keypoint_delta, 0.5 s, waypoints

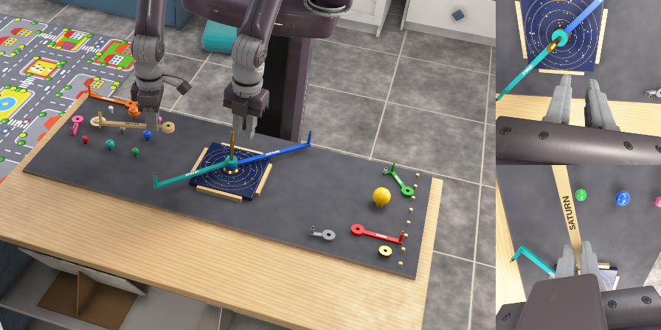R -195 1020 1283, 0 100 0, 6 0 100, 11. L 35 966 1200, -1 100 0, 91 0 -42, 22. Base. Camera 1156, 3 67 75, 100 -5 0

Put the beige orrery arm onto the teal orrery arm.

R618461496503501511497501489 L603530445508500524493500476 B500500500
